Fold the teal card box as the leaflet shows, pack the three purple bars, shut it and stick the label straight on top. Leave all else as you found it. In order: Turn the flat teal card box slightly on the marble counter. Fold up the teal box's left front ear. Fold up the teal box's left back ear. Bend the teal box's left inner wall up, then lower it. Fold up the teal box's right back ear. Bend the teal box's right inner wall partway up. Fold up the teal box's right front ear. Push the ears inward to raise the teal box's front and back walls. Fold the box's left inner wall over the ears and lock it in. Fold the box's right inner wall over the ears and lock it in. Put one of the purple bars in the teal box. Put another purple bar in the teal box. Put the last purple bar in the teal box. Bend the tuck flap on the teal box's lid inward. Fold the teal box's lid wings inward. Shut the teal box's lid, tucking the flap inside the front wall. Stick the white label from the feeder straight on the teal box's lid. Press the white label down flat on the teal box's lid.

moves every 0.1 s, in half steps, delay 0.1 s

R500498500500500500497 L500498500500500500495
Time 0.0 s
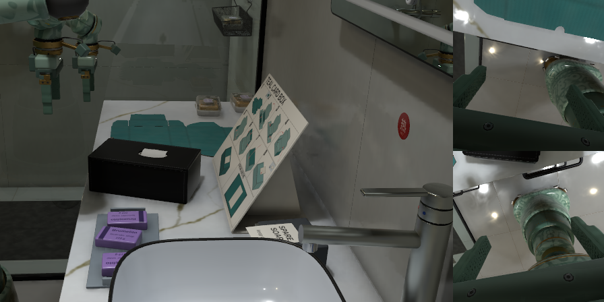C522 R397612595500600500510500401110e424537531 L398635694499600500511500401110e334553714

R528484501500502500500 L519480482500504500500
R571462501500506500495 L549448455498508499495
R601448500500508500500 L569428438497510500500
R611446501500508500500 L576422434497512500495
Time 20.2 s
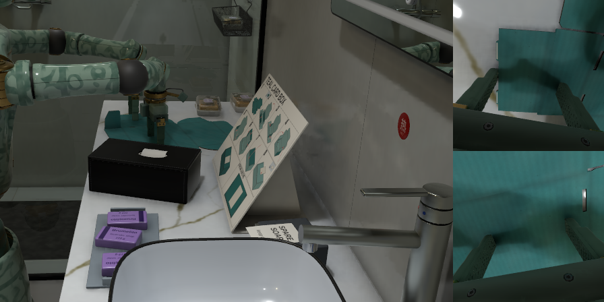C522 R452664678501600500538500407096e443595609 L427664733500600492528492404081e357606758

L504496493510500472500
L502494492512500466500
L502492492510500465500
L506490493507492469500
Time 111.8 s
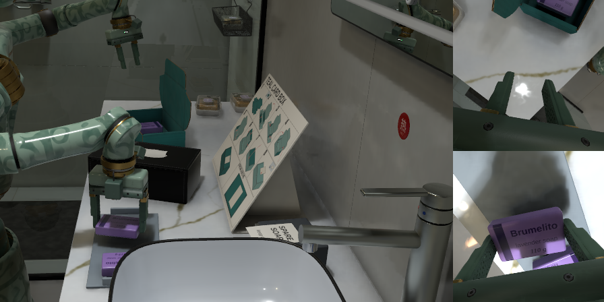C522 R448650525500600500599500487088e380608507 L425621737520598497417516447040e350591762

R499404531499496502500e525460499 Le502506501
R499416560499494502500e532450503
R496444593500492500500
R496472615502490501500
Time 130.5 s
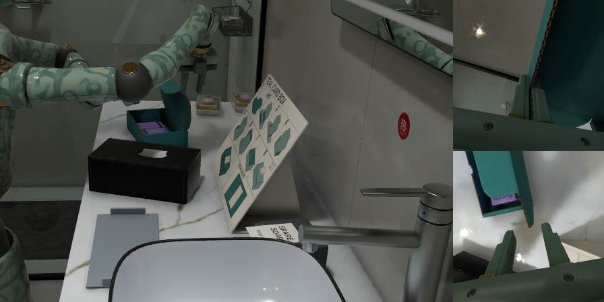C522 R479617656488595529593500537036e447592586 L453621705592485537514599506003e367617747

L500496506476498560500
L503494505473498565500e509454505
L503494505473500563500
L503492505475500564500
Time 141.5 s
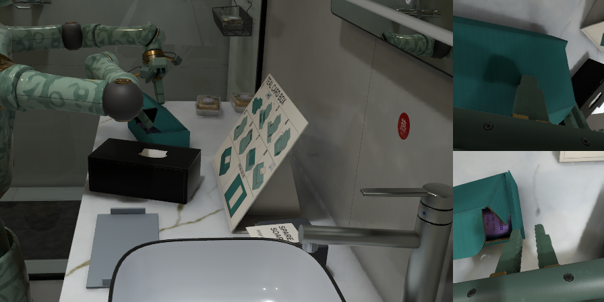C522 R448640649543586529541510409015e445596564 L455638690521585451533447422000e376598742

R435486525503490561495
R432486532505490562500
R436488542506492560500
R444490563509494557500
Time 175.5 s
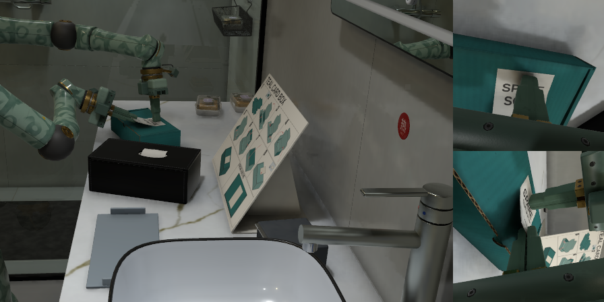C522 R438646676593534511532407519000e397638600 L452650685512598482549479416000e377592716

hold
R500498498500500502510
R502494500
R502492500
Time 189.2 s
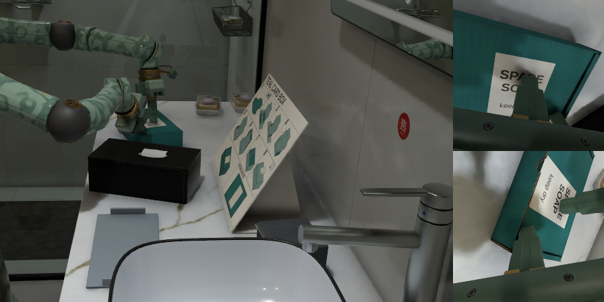C522 R445650661523572565523431568000e418608555 L450650682510598481546479414000e377593715

hold
hold
L510516510
L509514508
L503502505498502498500
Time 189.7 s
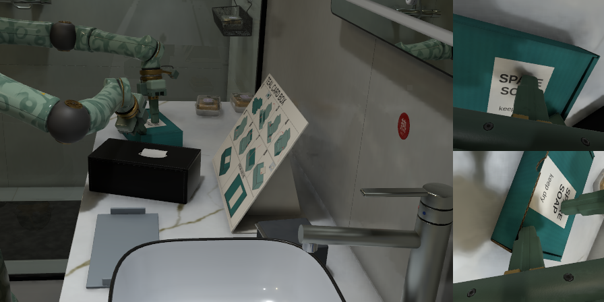C522 R445650661523572565524431568000e418608555 L451650682510598481546479414000e377593715

L496490501497506495500
L479484492493506495500e482490544
L463484481489502494500e474492556
L453494477487500494500e469502559
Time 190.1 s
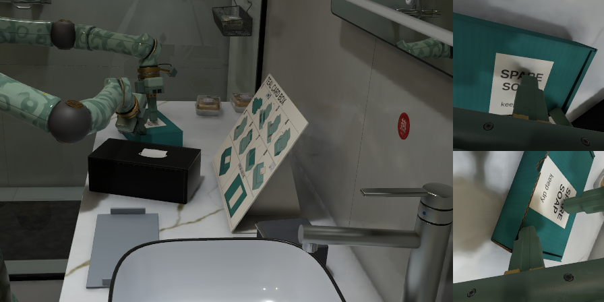C522 R445650661523572565524431568000e418607555 L447648681512597477543474413000e373592723

L453502477487502496500
L470514485490502498500
L489526494496500499500
R500536498 L498530498
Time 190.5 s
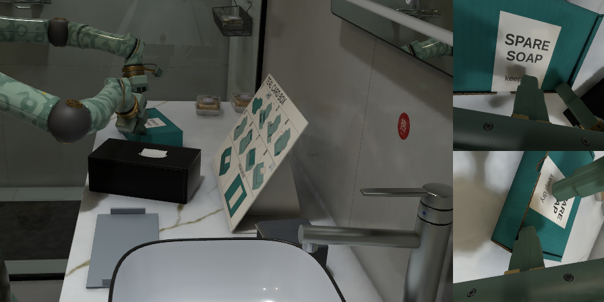C522 R445650661523572565524431568000e418607554 L439649677516594470541466415000e369594731

R500538498 L506528501
L519524509
L534522516500500502500
L537522519
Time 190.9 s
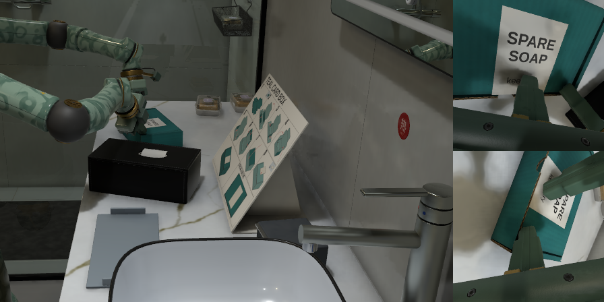C522 R445650661524572565523430568000e418608555 L439651677515594469541465416000e369596729

R496540497
hold
hold
L530516515
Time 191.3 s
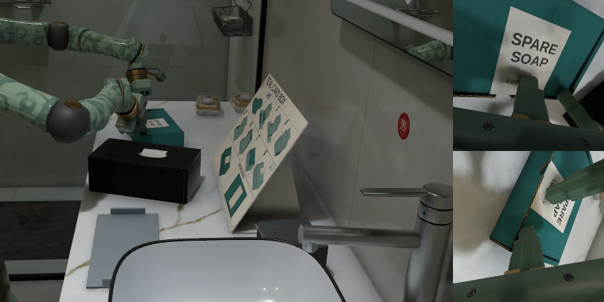C522 R445650661524571566524430567000e418608555 L442651678515594468541465416000e370596728

L545510520
L542514514
hold
hold
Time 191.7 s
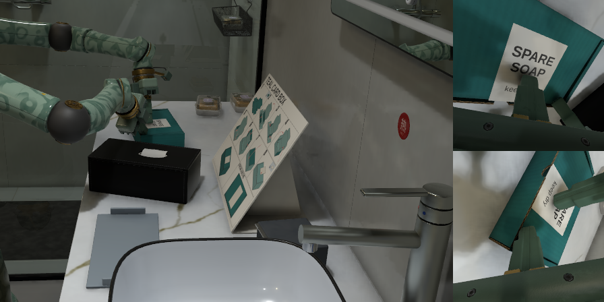C522 R445650661525571566524430567000e418608555 L447650679515594468541465416000e373596724

hold
L508496501506514499500
R492536497 L510482500508528501500
R493516495 L528484503508522501500
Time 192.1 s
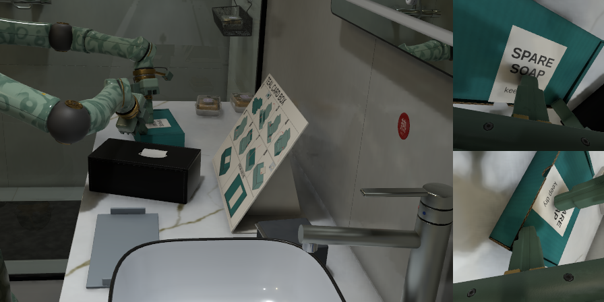C522 R445650661524571566524430567000e418608555 L448649680513595470535467412000e374594721

R493494495491496505510 L543494510508510501500
R493466493493496503507 L541506509506504501500
R492442490498498502527 L529518507
R483424483 L513528504
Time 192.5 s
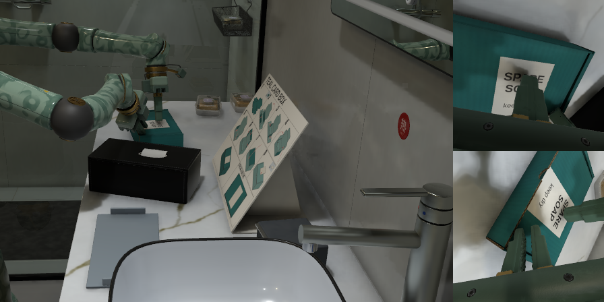C522 R444645660522574564524433570004e419603554 L455649681508596473528472408000e380593707

R472416473498500502540 L504532503502498498500
R471414468498500502523 L502532502
R475420469 L500528502
R487454481 L500508502
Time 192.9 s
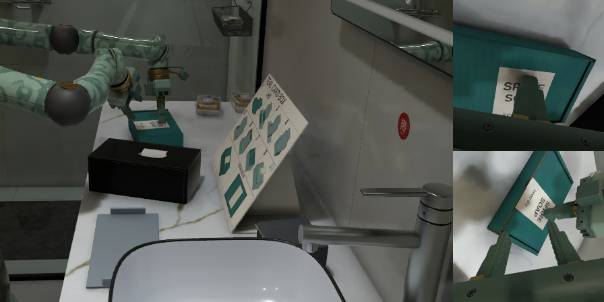C522 R438627654522574563524433570051e419592547 L456650681510596474528472408000e380594706

R497484495 L496488501
L481482495
L462486487
L463506489
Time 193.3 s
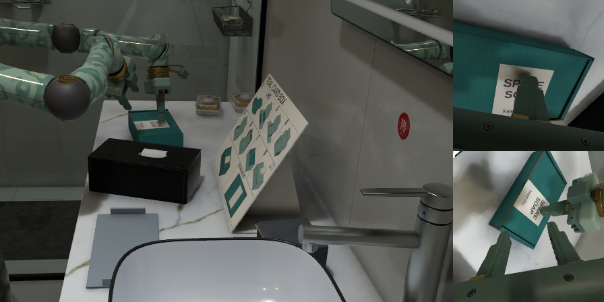C522 R438623652522575563525433570051e419591547 L454648681509596474528473408000e377593714

L478524496
L492532499e497510506
L496530499
L496532499
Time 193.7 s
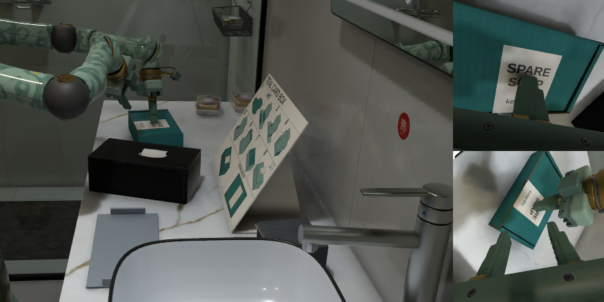C522 R437623652522574563525433570051e419591547 L450651680510596474528472408000e376594717

L498526500
L496506499
L492486497
L473480491
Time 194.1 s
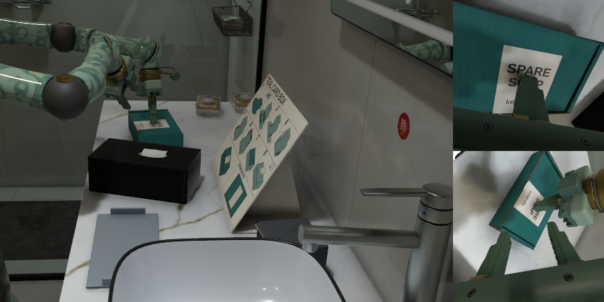C522 R437623652521575563525433570051e419591547 L450650680510596474529472408000e376594718

L456486486
L461506489
L479524494
L492534497
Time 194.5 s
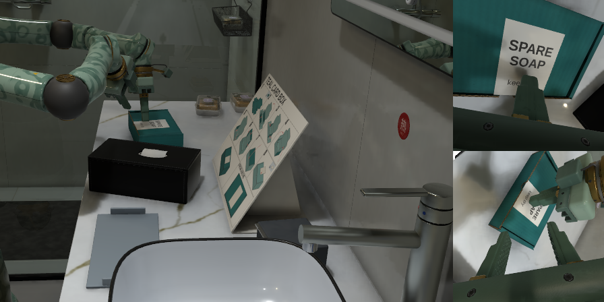C522 R437623652522575563525433570051e419591547 L443650678510596474529472408000e373594724

L498532500
L498532500
L498528500
L500508500
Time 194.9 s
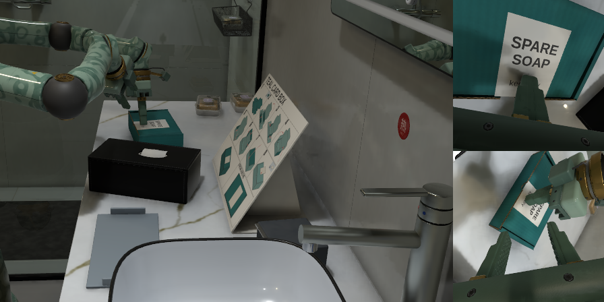C522 R437623652522574563525433570051e419591547 L442651677511596474528472408000e372595724

L500484502501500504510
L498458510500500502507
L495440526500500500505
L487442550502500500500
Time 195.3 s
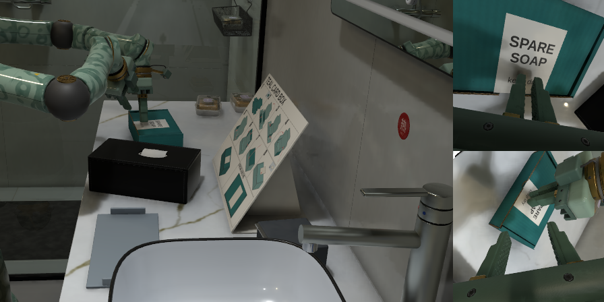C522 R438623652521575563525433570051e419591547 L443645679509596474529472408004e372591726

L481450574504500503518
L476456587504500503500
L474456589504502501512
L474456589504502501500
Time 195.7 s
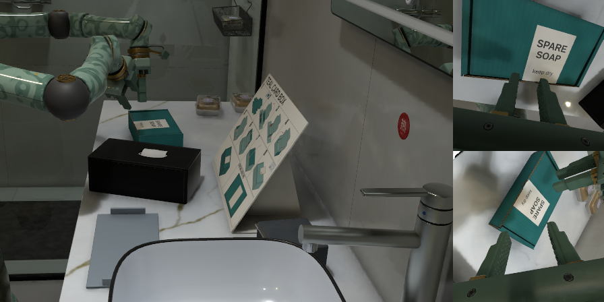C522 R437623652521575563525433570051e419591547 L438635695508597476529475408038e365585736

L476456587504500503512
L476456587506500503500
L477460581
L485474550
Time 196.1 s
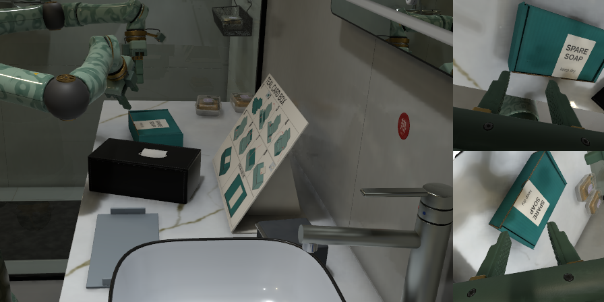C522 R437623652521575563525433570051e419591547 L433625714507598479529478407050e359580744

L495492517
hold
L498500498502500500500
hold
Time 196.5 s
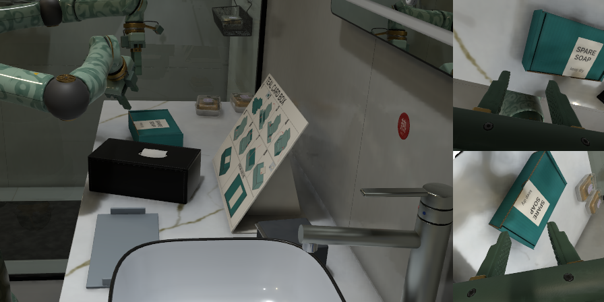C522 R437623652521575563525433570051e419591547 L432623719507598480529479407050e358579744

hold
hold
hold
hold
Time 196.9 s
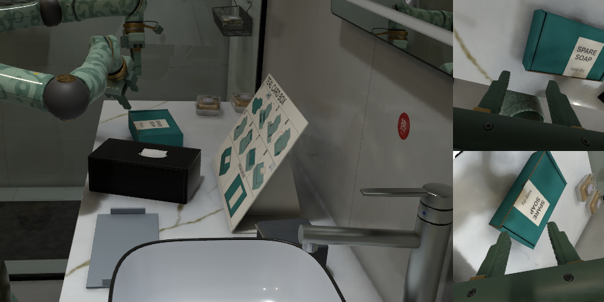C522 R437623652522575563525433570051e419591547 L432623719507598480529479407050e358579744

hold
hold
hold
hold
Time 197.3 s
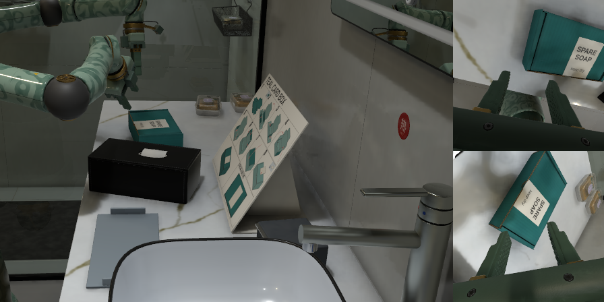C522 R437623652522575563525433570051e419591547 L432623719507598480529479407050e358579744

hold
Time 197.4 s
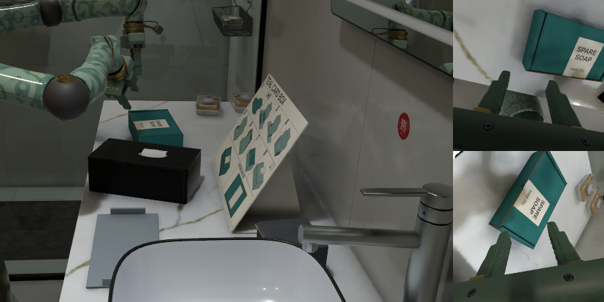C522 R437623652522575563525433570051e419591547 L432623719507598480529479407050e358579744

hold
hold
L500498500
done
